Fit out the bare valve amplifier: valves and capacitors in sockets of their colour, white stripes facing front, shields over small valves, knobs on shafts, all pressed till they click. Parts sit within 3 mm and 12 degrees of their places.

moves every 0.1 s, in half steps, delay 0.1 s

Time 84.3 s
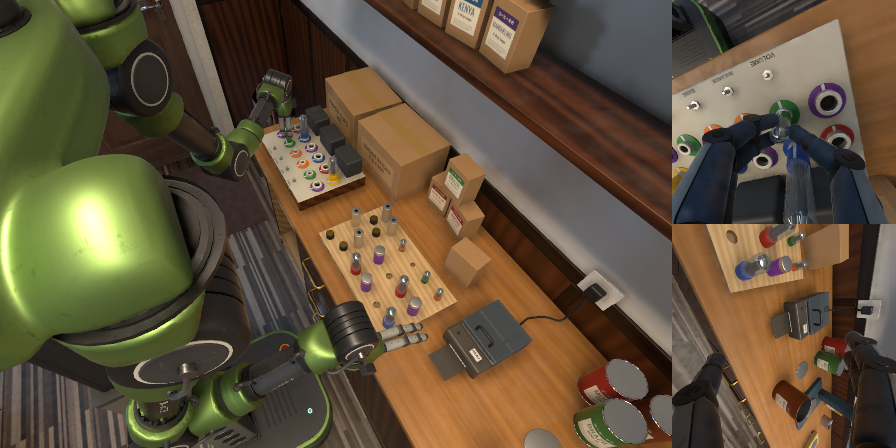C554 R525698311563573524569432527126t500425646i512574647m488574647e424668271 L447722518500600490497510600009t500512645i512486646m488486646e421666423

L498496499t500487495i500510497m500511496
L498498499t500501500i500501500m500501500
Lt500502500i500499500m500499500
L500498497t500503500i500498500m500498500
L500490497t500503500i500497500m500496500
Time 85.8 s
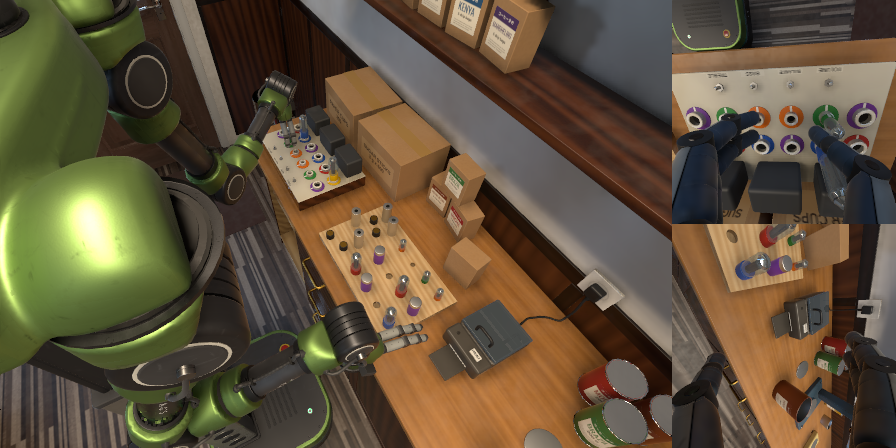C554 R525698311563573524569432526126t500425646i512574647m488574647e424668271 L451713495505600495460507591054t500536645i512465647m488465647e419673406

L537502425505452494500
L537502430506452492500
L536502435507454491500
L538500439509454489500
L537500440508454486500
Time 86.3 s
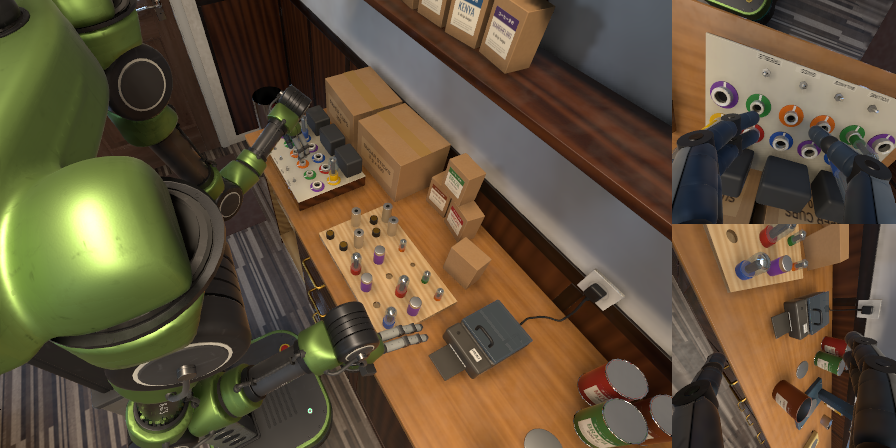C554 R525698311563573524569432526126t500425646i512574647m488574647e424668271 L460713481511599504431505572054t500536645i512465647m488465647e418674397

L537502443508454483500
L536502445509456482500
L535502446509458479500
L534502448509458476500
L533502449507458475500
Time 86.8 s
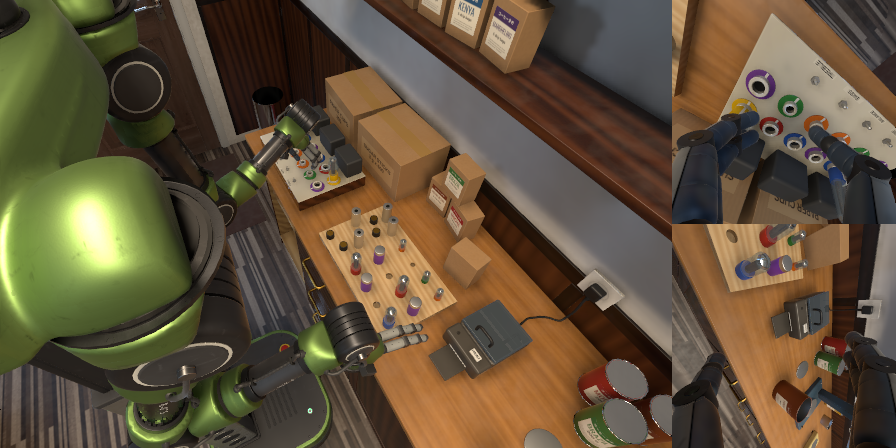C554 R525698311563574524569432526126t500425646i512574647m488574647e424668271 L469714469522596516412512546054t500536645i512465647m488465647e415675390

L533502449505460474500
L531502451504460472500
L531502451504462470500
L530502452502462468500
L530500452499464469500
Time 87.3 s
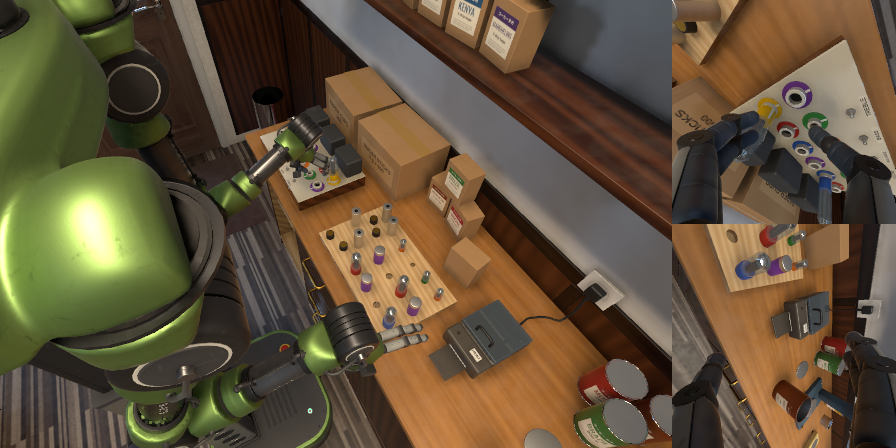C554 R525698311563573524569432526126t500425646i512574647m488574647e424668271 L476714459535589529407530519054t500536645i512465647m488465647e409676384

L530500452495464468500
L530502452493466467500
L530502452490466467500
L531502451486466469500
L533502452481466469500
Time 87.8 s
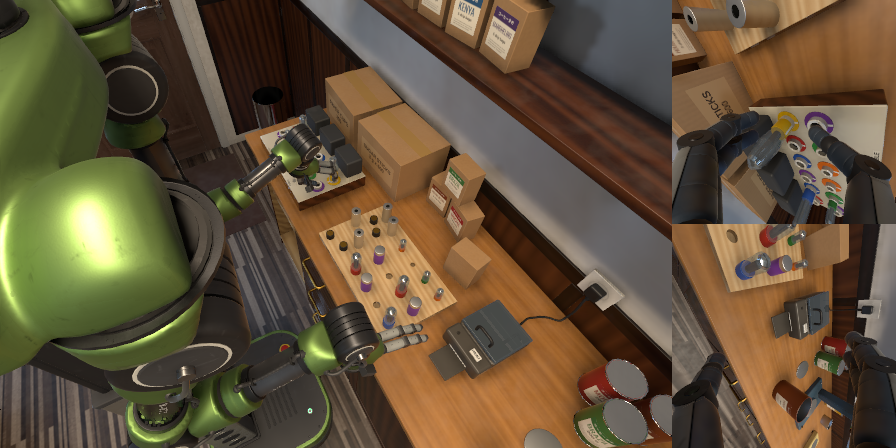C554 R525698311563573524569432526126t500425646i512574647m488574647e424668271 L484715449546581536415552492054t500536645i512465647m488465647e404676380

L534502450478466473500
L534502450474466475500
L534500450472466478500
L534500450471466479500
L537500450469468481500
